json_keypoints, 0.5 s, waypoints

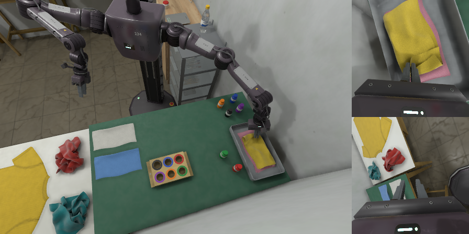R 433 -244 161, 49 -9 -87, -87 -11 -48, 28. L 439 802 35, 29 26 -92, 4 -96 -26, 3. Base. Camera 911 362 996, -46 -6 -89, -18 98 3
{"right": {"points": [373.6, -232.9, 264.5, 453.8, -240.9, 172.4, 411.8, -246.2, 149.0]}, "left": {"points": [404.6, 770.9, 145.3, 439.8, 791.6, 32.0, 439.0, 813.3, 37.9]}, "base": [0.0, 0.0, 0.000]}

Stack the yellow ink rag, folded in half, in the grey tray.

{"right": {"points": [373.7, -233.0, 264.5, 454.0, -241.0, 172.3, 412.0, -246.3, 148.9]}, "left": {"points": [400.3, 774.4, 153.2, 434.6, 795.6, 39.7, 433.9, 814.9, 44.8]}}
